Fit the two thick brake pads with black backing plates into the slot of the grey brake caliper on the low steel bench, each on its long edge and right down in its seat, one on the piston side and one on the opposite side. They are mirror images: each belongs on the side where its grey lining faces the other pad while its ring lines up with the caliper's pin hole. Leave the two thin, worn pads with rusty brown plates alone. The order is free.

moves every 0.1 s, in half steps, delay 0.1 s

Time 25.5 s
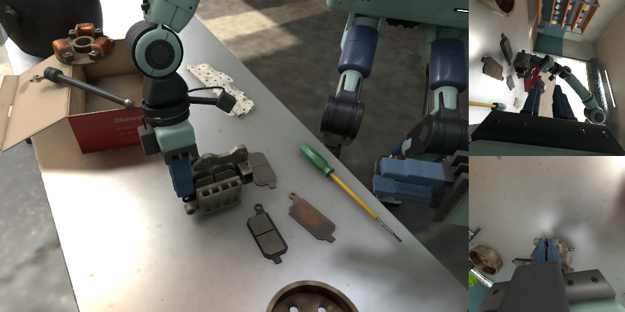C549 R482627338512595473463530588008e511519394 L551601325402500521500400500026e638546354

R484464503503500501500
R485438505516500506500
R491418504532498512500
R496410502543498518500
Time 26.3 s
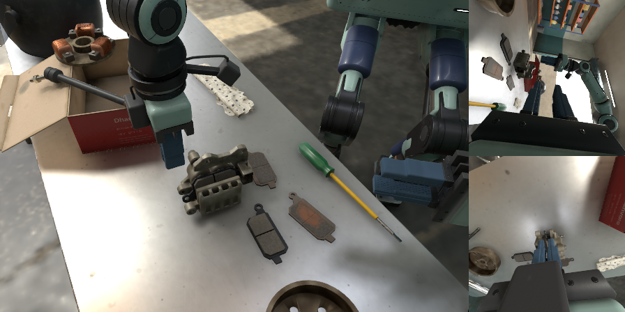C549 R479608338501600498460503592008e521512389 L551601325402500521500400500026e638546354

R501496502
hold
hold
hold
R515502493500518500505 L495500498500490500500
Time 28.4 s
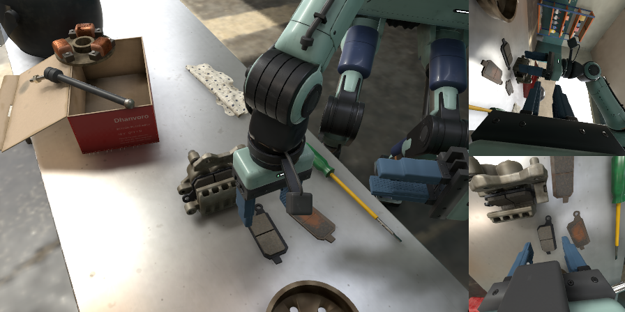C549 R515623325500600501591500541060e549523377 L549600325401500512500400500026e640543354

R500504500
hold
hold
R502520499
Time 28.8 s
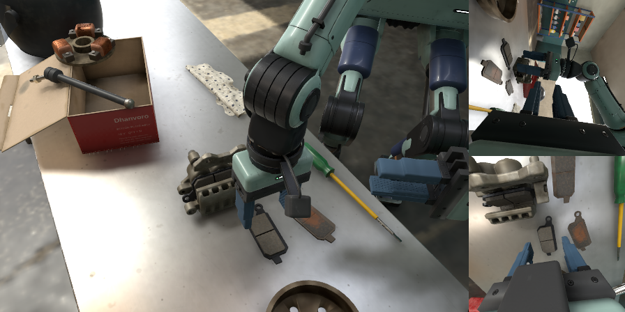C549 R514624325500600500591500541060e549524377 L549600325401500512500400500026e640543354

R501540497
R501558497
R499560498
R500548500
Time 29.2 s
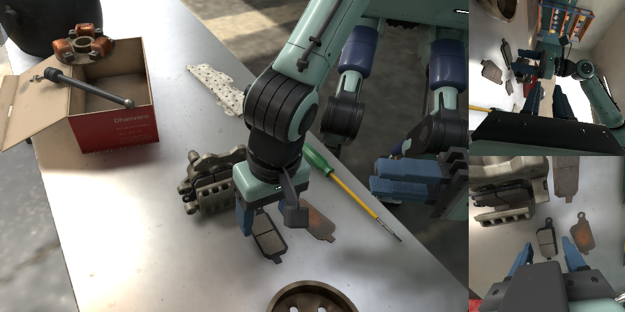C549 R514630325500600501591500541060e548528377 L549601325401500512500400500026e640543354

R500532500
R500518500
hold
hold
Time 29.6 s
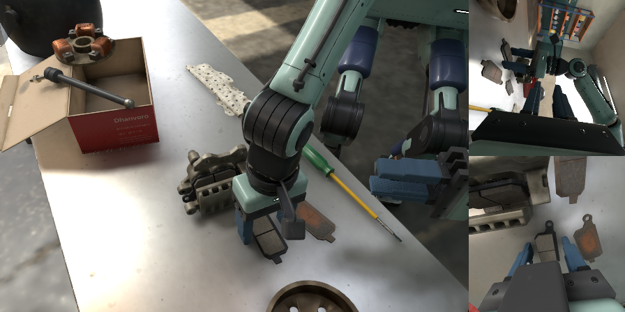C549 R515635325500600500591500541060e547534377 L549600325401500512500400500026e640543354

R500502500499500498490
hold
hold
hold
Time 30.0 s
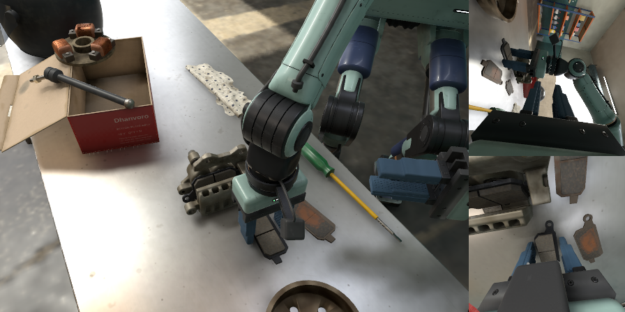C549 R515636325500600500591500541050e547534377 L549600325401500512500400500026e640543354

R500502500500500500460
R500502500500500500460
R500502500500500500490
R500502500500500500490
R500502500500500500490
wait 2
R500482500
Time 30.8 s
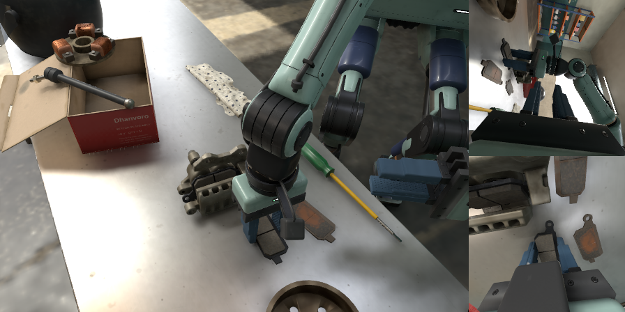C549 R515636325500600500591500541041e547534377 L549600325401500512500400500026e640543354

R500458500
R500420500
R500390500 L500500500
R503372501500494500500
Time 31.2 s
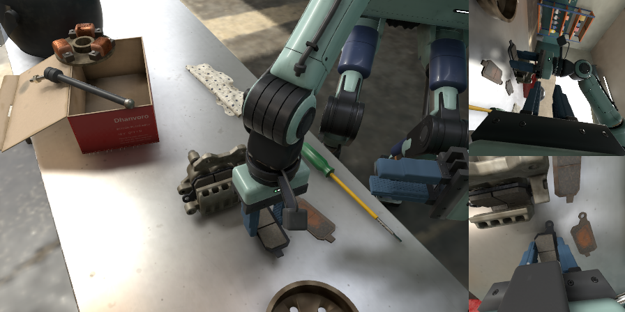C549 R515628325500600500591500541041e547529377 L549600325401500512500400500026e640543354

R510370502500482500500
R524392505500458500500
R538422507500434500500e529428516
R548450509501414502500e526442515
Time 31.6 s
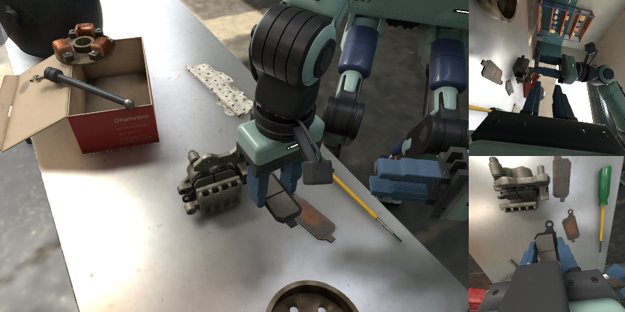C549 R517609325500600499585500553041e550513379 L549601325401500512500400500026e640543354

R554468509501404502500e524452514
R555476511500400500500e517456514
R555480511502400499500e513460514
R545482508502414499500
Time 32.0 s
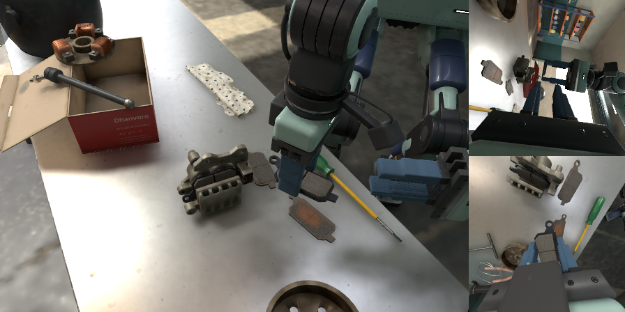C549 R526603327500600500541500591041e555503382 L549601325401500512500400500026e640543354

R537486505500434500500
R521492504500460500500
hold
R505498502
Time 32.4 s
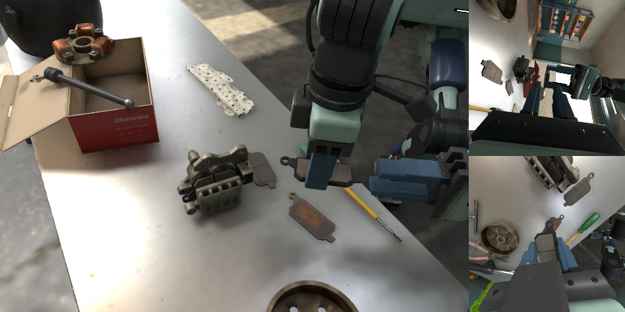C549 R530602328500600500513500599041e555499383 L549601325401500512500400500026e640543354

hold
hold
hold
L490500502
L479500503501500502500
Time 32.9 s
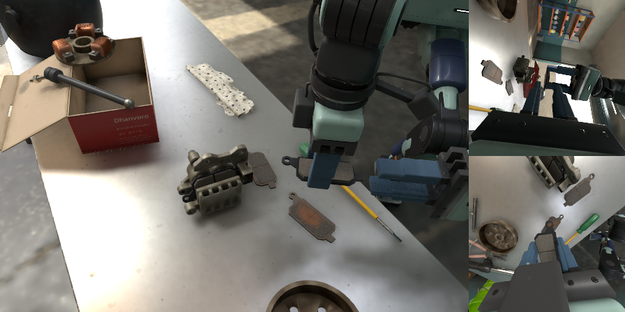C549 R531602328500600500512500599041e555499384 L549601325401500512500400500026e640543354

L465500505
L456500504499500503500
L454500505
L456500504
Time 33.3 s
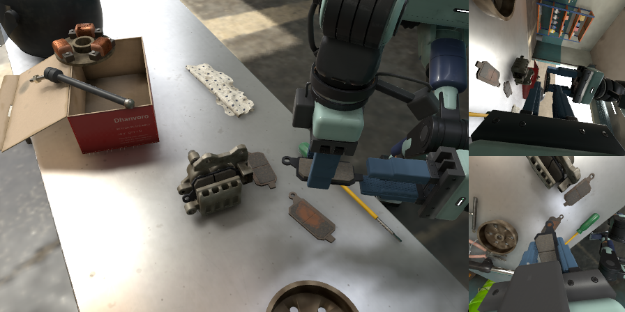C549 R531602328500600500512500599041e555499384 L545601325401499512501400500026e637545354

L467500504
L475500502
L486500502
hold
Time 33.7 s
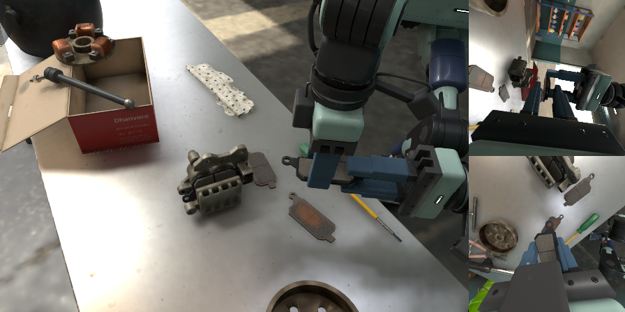C549 R531602328500600500512500599041e555499384 L539601326401499512501400500026e633547355

hold
L498500501500500500490
hold
hold
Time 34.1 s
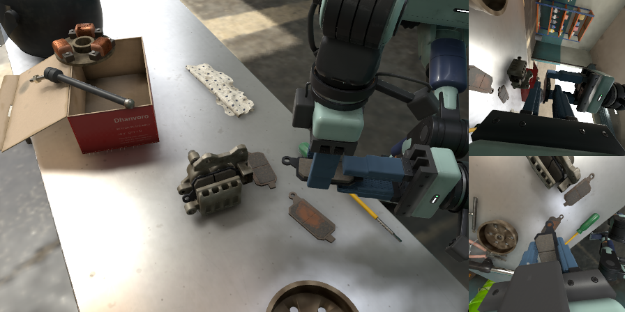C549 R531602328500600500512500599041e555499384 L538601326401499512501400500018e633547355

hold
L500500500500500500484
hold
hold
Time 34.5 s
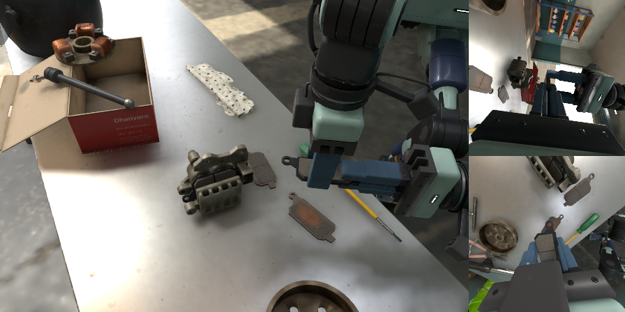C549 R531602328500600500512500599041e555499384 L538601326401499512501400500008e633547355

hold
hold
hold
R500500500500500500515
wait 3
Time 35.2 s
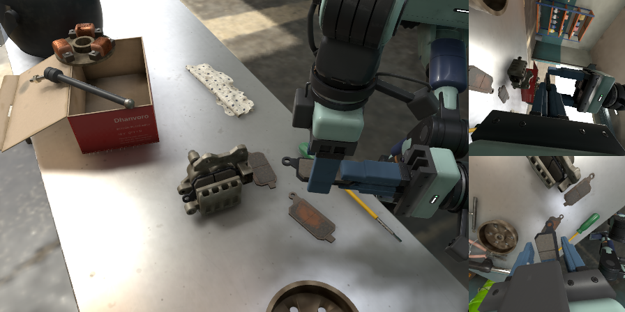C549 R531602328500600500512500599056e555499384 L538601326401499512501400500008e633547355

R500492500
R500476500
R497458499500500500495 L500498500490500502500
R491446500 L500498500469500505500
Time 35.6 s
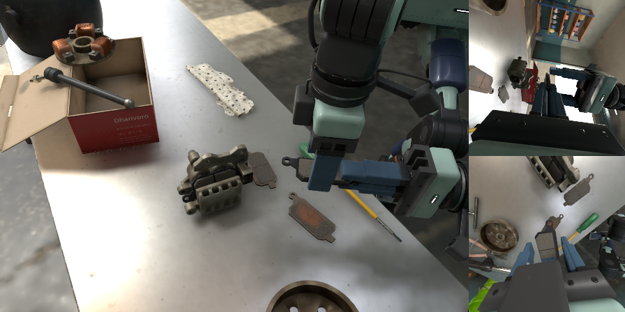C549 R531600328500600500512500599056e555498384 L538601326401499512501400500008e633547355

R485452500500500500486 L500500500438500508500
R476466500 L500500500405500512500
R471482500500500500491 L500500500379498514500
R467490499 L500500500365498516500
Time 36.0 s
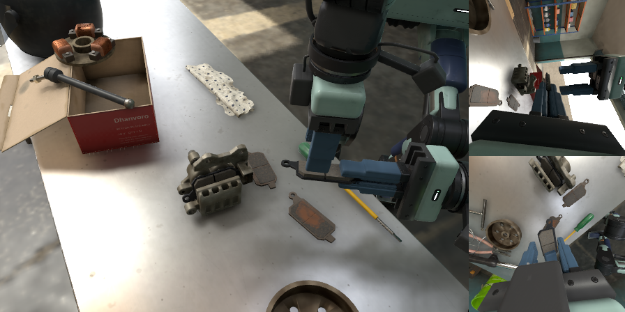C549 R528592328500600500512500599033e554494386 L538601326401500513506410544008e634547355

R467494499500500500491 L500498500361498518500e508504499
R467494499 L500498500359500517500
R471494500500498500496 L502498499371500516500
R476496500 L502498499390500514500
